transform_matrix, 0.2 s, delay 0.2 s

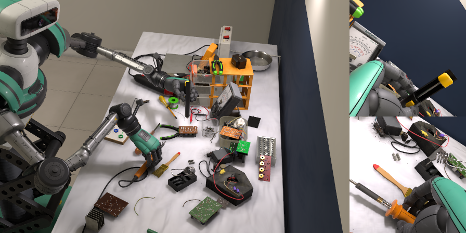R 552 -41 20, 2 7 -100, 95 -31 0, 13, tips 16 33 124, 21 61 125, 4 61 125, -13 62 122, -28 58 109. L 652 172 156, 36 -93 -9, -93 -36 -4, 14, tips 15 -30 125, 23 -59 125, 6 -60 125, -10 -43 56, -22 -42 50. Base. Camera 787 -1329 1181, -10 80 -59, 99 15 4
right matrix: 0.305 0.952 0.020 0.552 0.949 -0.305 0.073 -0.041 0.075 -0.004 -0.997 0.020; gripper: 0.013; thumb: 0.016 0.033 0.124; index: 0.021 0.061 0.125; middle: 0.004 0.061 0.125; ring: -0.013 0.062 0.122; little: -0.028 0.058 0.109
left matrix: -0.002 -0.932 0.362 0.652 -0.100 -0.360 -0.928 0.172 0.995 -0.038 -0.093 0.156; gripper: 0.014; thumb: 0.015 -0.030 0.125; index: 0.023 -0.059 0.125; middle: 0.006 -0.060 0.125; ring: -0.010 -0.043 0.056; little: -0.022 -0.042 0.050
base: 0.000 0.000 0.000

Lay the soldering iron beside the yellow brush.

right matrix: 0.202 0.972 0.123 0.548 0.970 -0.216 0.115 -0.037 0.138 0.096 -0.986 0.083; gripper: 0.000; thumb: 0.016 0.053 0.117; index: 0.021 0.048 0.121; middle: 0.004 0.055 0.123; ring: -0.012 0.059 0.121
left matrix: -0.002 -0.932 0.362 0.652 -0.100 -0.360 -0.928 0.172 0.995 -0.038 -0.093 0.157; gripper: 0.000; thumb: 0.015 -0.041 0.122; index: 0.023 -0.054 0.124; middle: 0.006 -0.054 0.123; ring: -0.010 -0.043 0.055; little: -0.021 -0.042 0.050
